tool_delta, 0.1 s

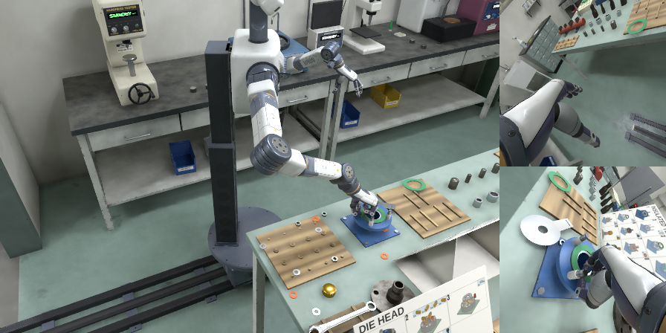R 415 1042 1038, 2 98 -19, 100 0 8, 4, tips 17 33 107, 18 59 109, 7 44 66, -10 41 59, -21 41 54. L 465 891 1730, 0 100 0, -96 0 29, 96, tips 15 12 123, 21 -106 124, 4 -106 125, -13 -107 122, -28 -104 102. Base. Camera 1906, 0 61 79, 100 1 0

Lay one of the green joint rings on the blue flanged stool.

R500500500500500500497t500501499i501497499m500500500r500500499l500500500 L500500500 B500500500
